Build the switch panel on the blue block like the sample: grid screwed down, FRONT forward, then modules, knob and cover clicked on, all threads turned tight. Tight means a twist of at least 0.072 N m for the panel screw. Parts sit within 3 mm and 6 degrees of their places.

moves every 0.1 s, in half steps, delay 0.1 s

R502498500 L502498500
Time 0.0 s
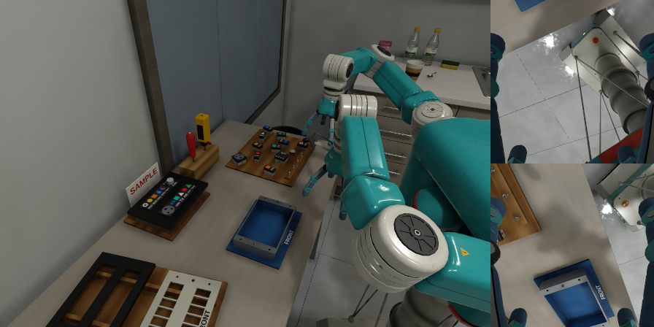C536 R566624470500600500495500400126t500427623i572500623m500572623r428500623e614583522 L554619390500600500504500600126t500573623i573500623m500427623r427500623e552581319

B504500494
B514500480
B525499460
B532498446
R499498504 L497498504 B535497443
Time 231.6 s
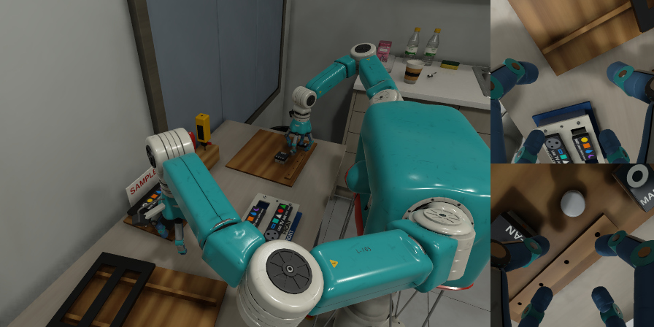C536 R556668520500600499588500453054t500466623i533500623m500534624r466500624e614589551 L467625364500600500400500494076t500545623i544500623m500455623r456500623e511586308

R541502582
R530508560
R518512536
R508508515
hold
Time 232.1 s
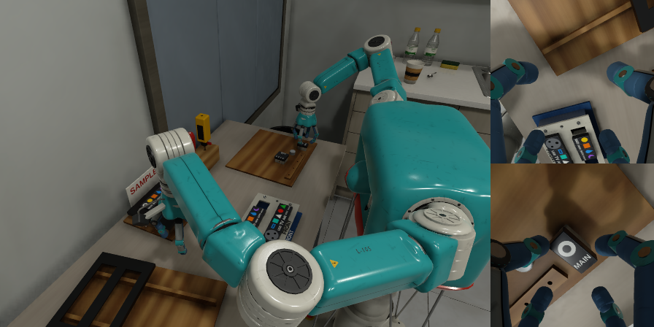C536 R564670536500600500587500451054t500466623i533500623m500534624r466500624e626581548 L467625364500600500400500494076t500545623i544500623m500455623r456500623e511586308

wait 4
R500498498
hold
R500498498
hold
hold
R502510502500498500500t500501499i498500499m500497499r502500499
R501522504500496500500t500501500i499500500m500498500r502500500
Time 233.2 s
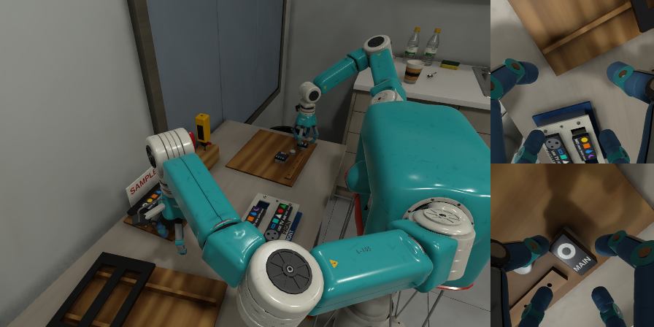C536 R564671536500600500587500451054t500467623i533500623m500534624r466500623e625582548 L467625364500600500400500494076t500545623i544500623m500455623r456500623e511586308

R501526504m500499500
R500522502
R500512500
hold
R502498500
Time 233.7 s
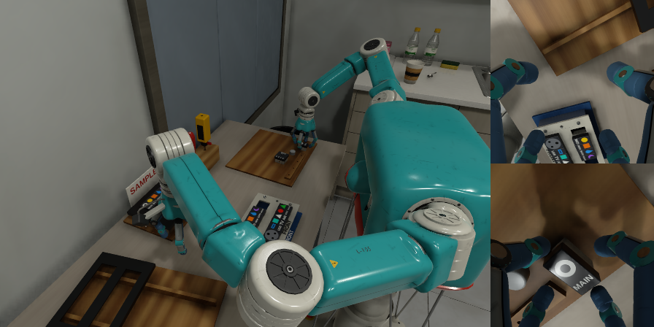C536 R564677537500600500588500453052t500467623i533500623m500532623r468500623e623584549 L467625364500600500400500494076t500545623i544500623m500455623r456500623e511586308

Rt500504500i495500500m500495500r505500500
Rt500505500r506500500
Rt500505500i495500500m500495500r506500500
Rt500505500i495500500m500495500r506500500
Rt500501500i495500500m500499500
Rt500503499i495500498m500494498r505500498
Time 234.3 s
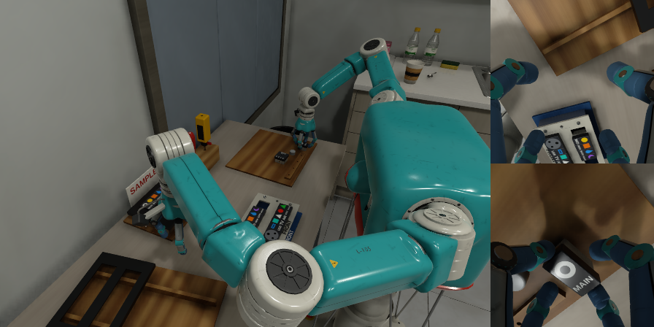C536 R564677537500600500588500453042t500472624i526500623m500528624r475500624e623584549 L467625364500600500400500494076t500545623i544500623m500455623r456500623e511586308

R500494498t500504498i496500498m500493497r505500498
R500478498t500506498i495500498m500491497r505500498
R499462494i497500499m500492498
R487454467
R474456439500498500500
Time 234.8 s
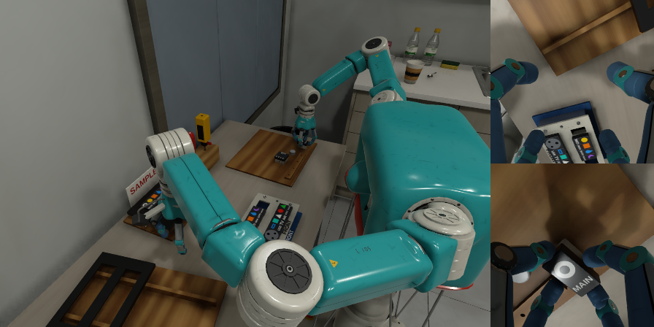C536 R563672536500600500588500453041t500473623i520500621m500527623r481500621e624582548 L467625364500600500400500494076t500545623i544500623m500455623r456500623e511586308

R461468416
R455482403502498500500e433538515
R454490401e411544509
R452490401500498500500
R454492401
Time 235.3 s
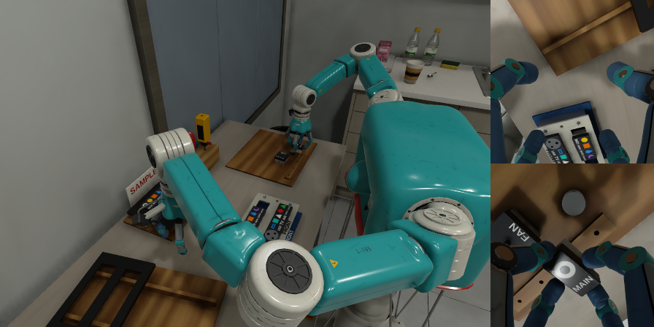C536 R552666512500600501589500454041t500473623i520500621m500527623r481500621e605592551 L467625364500600500400500494076t500545623i544500623m500455623r456500623e511586308

R454490399500498500500
R454490399
R454490401
R454492399500498502500
R454492399
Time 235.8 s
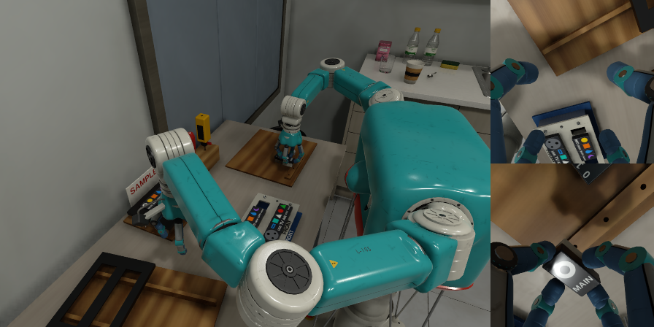C536 R539664485500600500589500455041t500473623i520500621m500527623r481500621e575604543 L467625364500600500400500494076t500545623i544500623m500455623r456500623e511586308

R456492401500498500500e402516435
R456490399
R454490399
R454490399500498502500
R456490401
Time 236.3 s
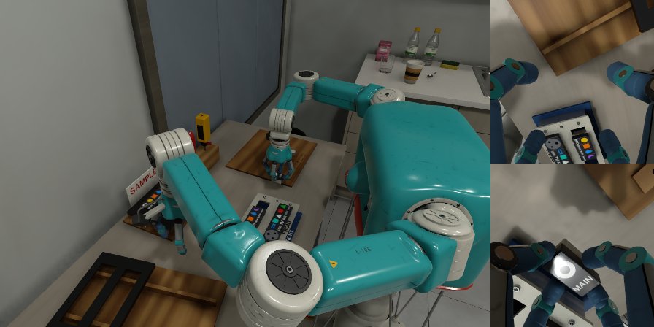C536 R526663458501600500590500456041t500473623i520500621m500527623r481500621e551607522 L467625364500600500400500494076t500545623i544500623m500455623r456500623e511587308

R456490399
R454492399500498500500
R456492401
R456490399500498502500
R456490399500498502500
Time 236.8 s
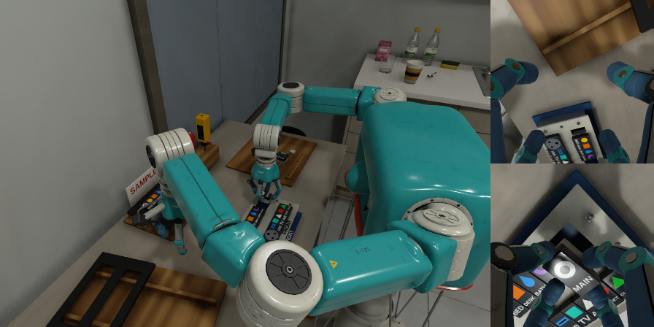C536 R514661434501600500590499457041t500473623i520500621m500527623r481500621e539607501 L467625364500600500400500494076t500545623i544500623m500455623r456500623e511587308

R456490401
R458492410
R469496430
R481500456
R491504480
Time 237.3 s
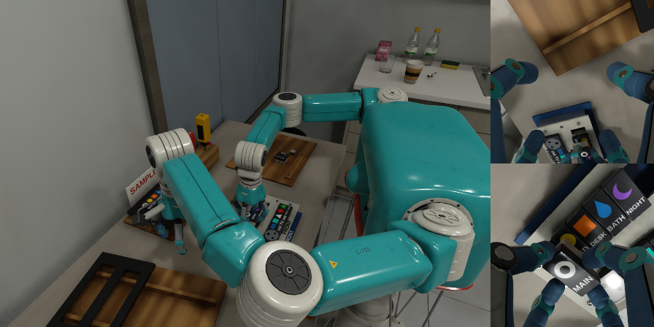C536 R502660409500600500591500458041t500473623i520500621m500527623r481500621e534606472 L467625363500600500400500494076t500545623i544500623m500455623r456500623e511587308

R497504493
R502506498500498500500
R502506500
hold
hold
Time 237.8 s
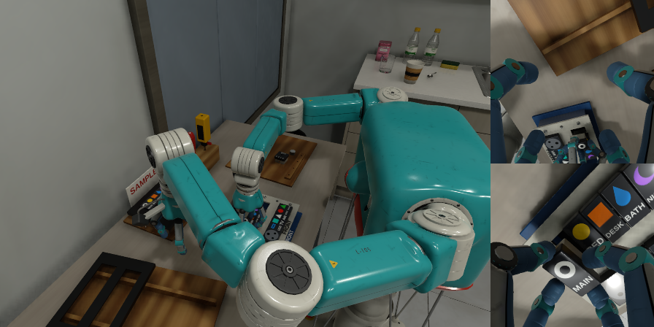C536 R501662408500600500591500459041t500473623i520500621m500527623r481500621e534606471 L467625364500600500400500494076t500545623i544500623m500455623r456500623e511587308

hold
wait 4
R502502500
R500510500500502500500
R500516498
R500518498
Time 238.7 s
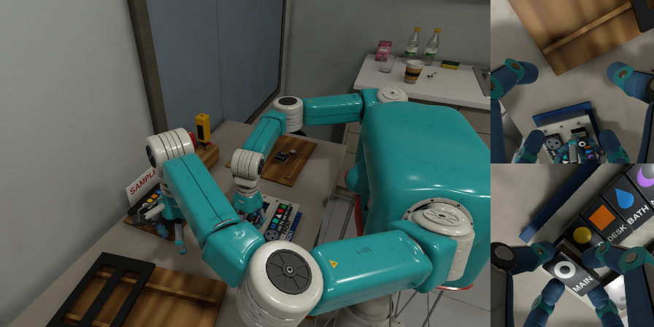C536 R501665408500600500591500458041t500473623i520500621m500527623r481500621e534608471 L467625364500600500400500494076t500545623i544500623m500455623r456500623e511587308

R500516500
R502514500
hold
R502500498
hold
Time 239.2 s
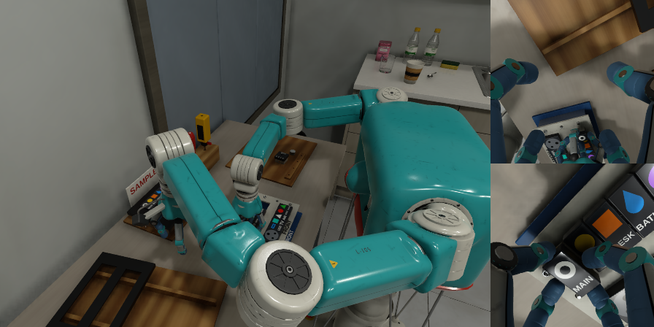C536 R501668408500600500591500458041t500473623i520500621m500527623r481500621e534609471 L467625364500600500400500494076t500545623i544500623m500455623r456500623e511587308

hold
R502502500t500512496i491500497m500483494r509500496
R502504500i489500496r511500495
Rt500504499i498500499m500494498r502500499
Rt500499500i504500501m500501500r496500501
Rt500497500i506500501m500503500r495500501
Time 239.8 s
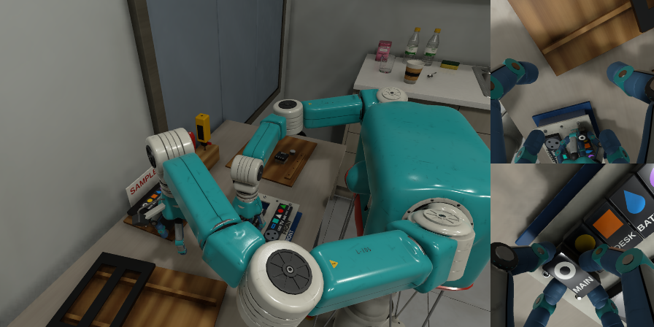C536 R501668408500600500591500458041t500473623i517500620m500527623r484500620e534610471 L467625364500600500400500494076t500545623i544500623m500455623r456500623e511587308

Rt500496500i506500501m500504500r494500501
Rt500496500i506500501m500504500r495500501
Rt500498500i506500501m500502500r492500501
Ri506500501
Ri506500501
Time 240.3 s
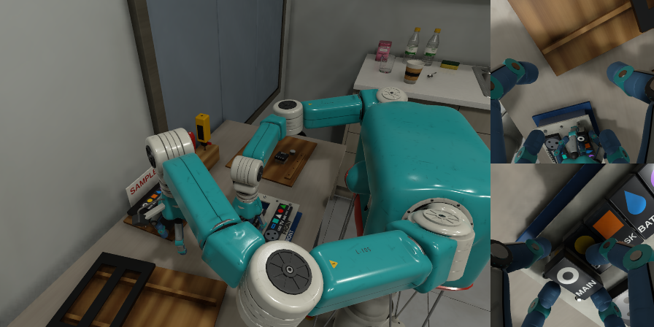C536 R501669408500600500591500458050t500468623i525500622m500532623r474500622e534610471 L467625364500600500400500494076t500545623i544500623m500455623r456500623e511587308

R502488500i506500501
R502478500
R500472498i502500500r498500500
R500474498t500505500i497500501m500495500r502500501
R502484498t500512500i490500501m500488500r510500501
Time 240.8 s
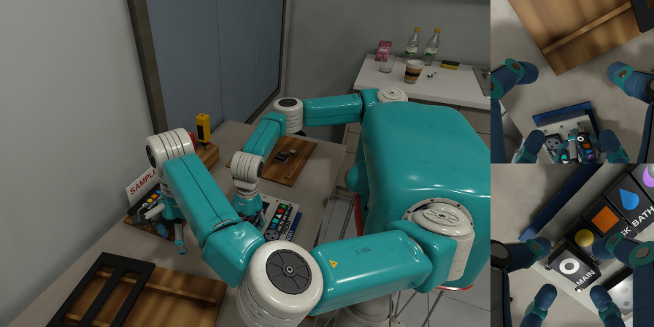C536 R501664407500600500591500458048t500469623i530500623m500531623r471500622e534607471 L467625364500600500400500494076t500545623i544500623m500455623r456500623e511587308

Rt500512500i489500501m500488500
Rt500505498i495500498m500494498r505500498
Rt500515493i478500489m500477489r522500489
Rt500504499i494500498m500494498r506500498
Rt500513494i481500490m500481490r519500490
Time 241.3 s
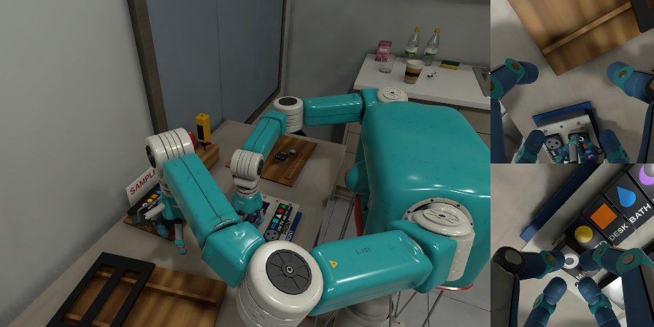C536 R501664407500600500591500458012t500486620i513500619m500512619r488500618e534607471 L467625364500600500400500494076t500545623i544500623m500455623r456500623e511587308

Rt500495504i506500505m500507505r492500505
Rt500503499i495500499m500495499r505500499
Rt500493504i509500505m500508505r491500505
R502500500m500507503r493500503
R502508500r492500504
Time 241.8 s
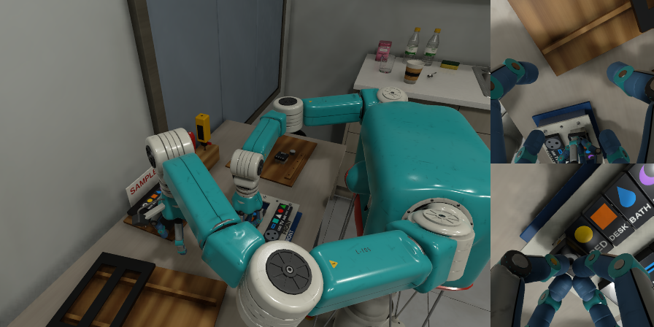C536 R501664407500600500591500458012t500486622i512500621m500511621r489500620e534607471 L467625364500600500400500494076t500545623i544500623m500455623r456500623e511587308

R502518500i504500502r496500502
R500526500
R502532500m500502501
R502532500502500498500
R502536500507500497500
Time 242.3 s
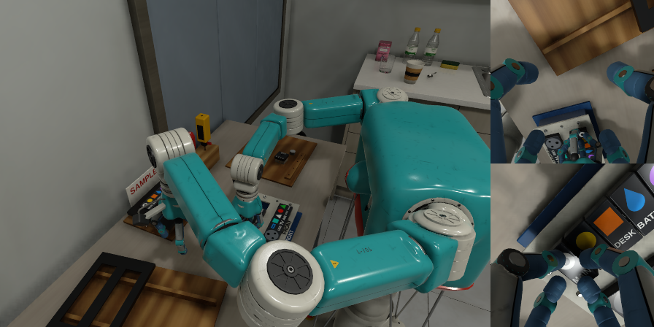C536 R501668407500600500591500458019t500483622i517500623m500515621r483500623e534609470 L468624364500600500400500494076t500545623i544500623m500455623r456500623e511587308

R500536500511500496500m500503503
R500532500513500494500m500503502r501500499
R500532500509500493500t500503499i494500498m500497499r507500497
R500528502t500504499i491500496m500494498r509500496
R502514502t500502500i495500498m500496500r505500498
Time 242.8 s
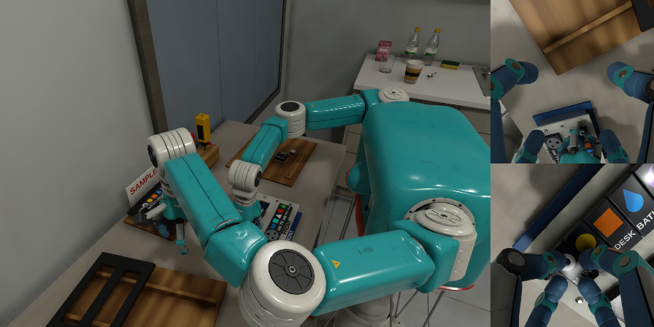C536 R500669407503600508591501458016t500485621i513500621m500514620r487500621e535609465 L468625364500600500400500494076t500545623i544500623m500455623r456500623e511587308

R506494503500498498500t500495502i505500501m500504502r495500501
R511476518500492498500t500483503i520500503m500519503r482500502
R518464538498486498500t500480502i521500503m500520503r478500502
R525472567498474498500t500487500m500515501r484500501
R533492593498464498500t500495500
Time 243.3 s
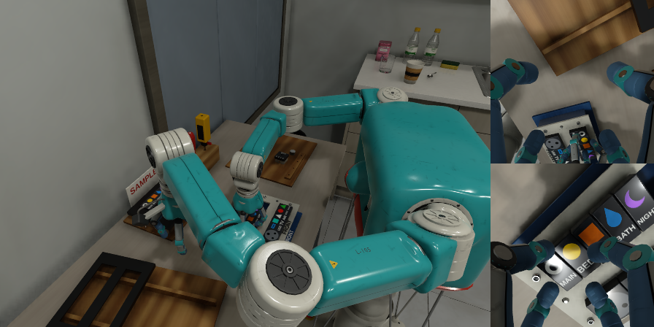C536 R504664415503600507595500469049t500468623i530500623m500530623r469500623e534606475 L467625364500600500400500494076t500545623i544500623m500455623r456500623e511587308

R537502606496460497500
R537502606497460495500
R537502604497458495500
R538502602496458497500
R537502604498458498500
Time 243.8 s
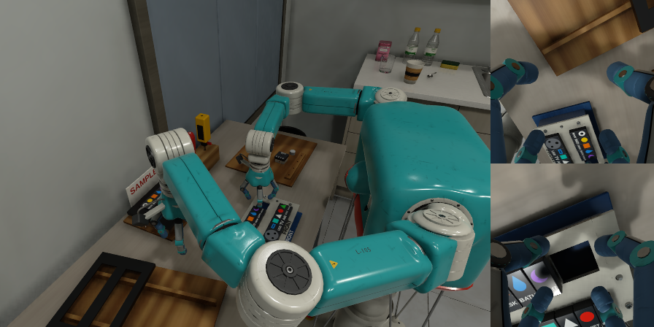C536 R513665443502600505600498507053t500467623i533500623m500533623r466500623e541607506 L467625364500600500400500494076t500545623i544500623m500455623r456500623e511587308

R537502604498460498500
R537502604496460497500
R537502604496460499500
R537502606498458500500
R535502603498458500500
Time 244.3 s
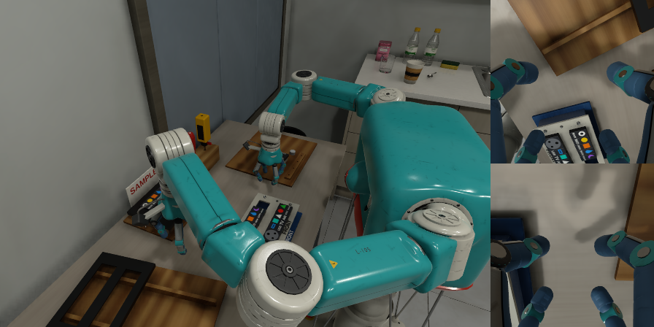C536 R523667471501600503590498543053t500467623i533500623m500533623r466500623e559605531 L467625364500600500400500494076t500545623i544500623m500455623r456500623e511587308

R536502601498458498500
R537502604498458498500
R538502602496460499500
R537502604496458499500
R536502599498460500500
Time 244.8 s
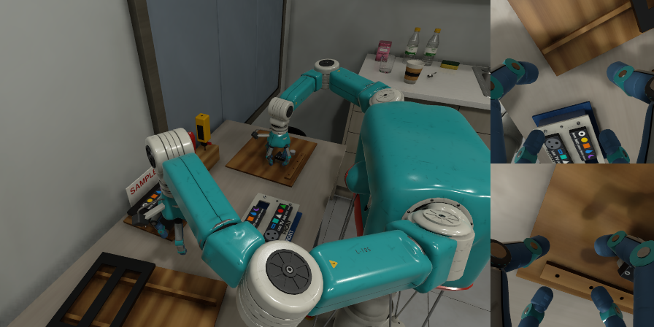C536 R533668499501600501568499574053t500467623i533500623m500533623r466500623e584600547 L467625364500600500400500494076t500545623i544500623m500455623r456500623e511587308

R531504590498464502500
R524508565498472502500
R516512539500482500500
R507508517
hold
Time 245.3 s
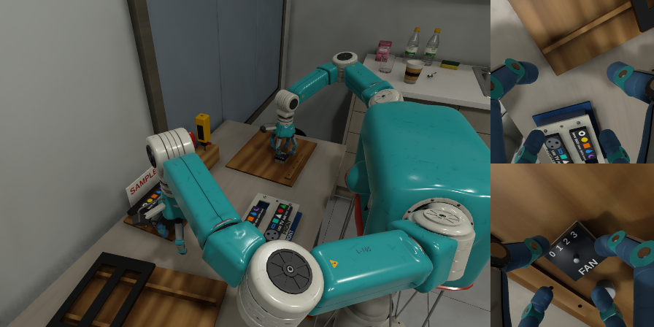C536 R539670514500600500550500586053t500467623i533500623m500533623r466500623e598596550 L467625364500600500400500494076t500545623i544500623m500455623r456500623e511587308

R502498500500500500500
hold
Rt500501500i498500500m500499500r501500500
R500506500500502500500i499500500e496498499
R500516500
R498520500500502500500
R500522500500502500500
